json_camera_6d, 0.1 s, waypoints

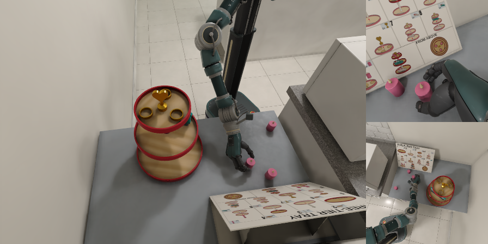R 280 171 830, 67 69 27, -53 70 -48, 50, tips 15 14 125, 24 79 125, 6 80 125, -10 40 66, -21 39 59. Base. Camera 1579, -3 -58 -81
{"arm": {"position": [0.280, 0.171, 0.830], "rotation": [0.520, -0.174, -0.836, -0.529, 0.703, -0.475], "gripper": 0.050, "thumb": [0.015, 0.014, 0.125], "index": [0.024, 0.079, 0.125], "middle": [0.006, 0.080, 0.125], "ring": [-0.010, 0.040, 0.066], "little": [-0.021, 0.039, 0.059]}, "base": [0.000, 0.000, 0.000]}

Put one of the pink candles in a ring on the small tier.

{"arm": {"position": [0.280, 0.171, 0.831], "rotation": [0.520, -0.174, -0.836, -0.529, 0.703, -0.475], "gripper": 0.041, "thumb": [0.015, 0.020, 0.125], "index": [0.024, 0.074, 0.125], "middle": [0.006, 0.075, 0.125], "ring": [-0.010, 0.040, 0.066], "little": [-0.021, 0.039, 0.059]}, "base": [0.000, 0.000, 0.000]}
